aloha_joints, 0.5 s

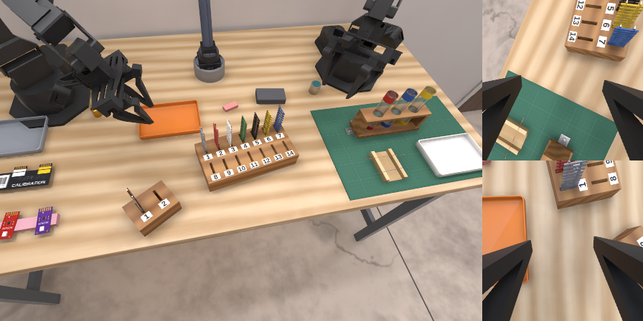R joints 44 -7 113 19 53 124, 305 -166 170, 9 44 -89, 99 -1 10, 50. L joints 39 -20 119 2 53 147, 325 245 205, 35 -32 -88, -91 -36 -23, 66. Camera 699 -71 588, -50 15 -85, 20 98 6
[0.687, -0.343, 2.069, 0.038, 0.922, 2.563, 1.00, 0.760, -0.124, 1.969, 0.324, 0.927, 2.169, 0.76]

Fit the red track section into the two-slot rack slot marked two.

[0.687, -0.343, 2.069, 0.038, 0.922, 2.563, 1.00, 0.871, 0.236, 1.528, 0.286, 1.149, 2.203, 0.76]
